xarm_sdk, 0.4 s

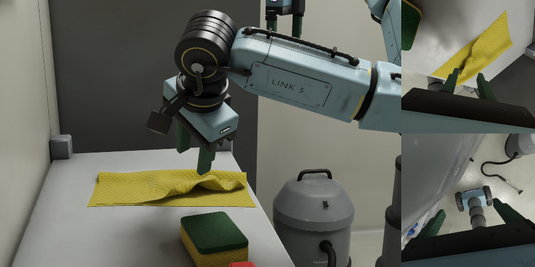R 356 12 1133, 0 0 -100, 0 -100 0, 110. L 188 586 1041, 38 -33 -86, 88 -16 45, 42. Camera -294 1190 1314, 59 -76 -29, -79 -61 -1
right.set_servo_cartesian([356.4, 11.6, 1133.3, 180.0, 0.0, 0.0])
right.set_gripper_position(850)
left.set_servo_cartesian([188.0, 585.5, 1040.8, 152.8, 13.4, 72.7])
left.set_gripper_position(325)

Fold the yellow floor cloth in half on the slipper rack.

right.set_servo_cartesian([356.6, 11.8, 1133.2, 180.0, 0.0, 0.0])
left.set_servo_cartesian([200.3, 582.7, 1046.4, 163.1, 12.8, 88.7])
left.set_gripper_position(356)
